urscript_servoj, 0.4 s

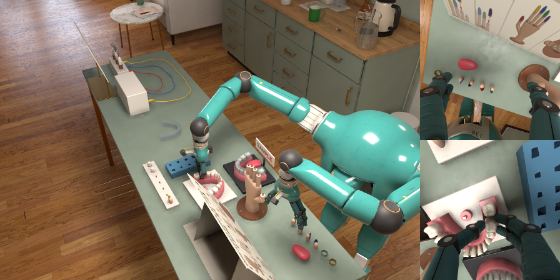R joints -25 110 41 96 106 -78 137, 419 -510 895, 0 -1 -100, -56 -83 0, 15, tips 0 -16 146, 12 16 147, -12 17 146. L joints 125 28 -68 88 -79 98 -1, 431 -86 989, 0 0 -100, 0 -100 0, 126, tips 0 75 145, 12 -74 147, -12 -74 147. Torso joints 400. Base. Camera 1205 396 2039, -53 -57 -63, -71 70 -4
servoj([-0.4404, 1.9155, 0.7098, 1.6789, 1.8491, -1.3593, 2.3842]) # right
rq_move(224) # right
set_thumb([0.000, -0.016, 0.146]) # right
set_index([0.012, 0.016, 0.147]) # right
set_middle([-0.012, 0.017, 0.146]) # right
servoj([2.1734, 0.4832, -1.1873, 1.5357, -1.3753, 1.7145, -0.0163]) # left
rq_move(0) # left
set_thumb([0.000, 0.075, 0.145]) # left
set_index([0.012, -0.074, 0.147]) # left
set_middle([-0.012, -0.074, 0.147]) # left
set_torso([0.400])
set_base([0.000, 0.000, 0.0000])

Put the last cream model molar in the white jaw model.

servoj([-0.4489, 1.9187, 0.6976, 1.6822, 1.8494, -1.3368, 2.3842]) # right
rq_move(255) # right
set_thumb([0.000, -0.011, 0.144]) # right
set_index([0.012, 0.012, 0.145]) # right
set_middle([-0.012, 0.013, 0.145]) # right
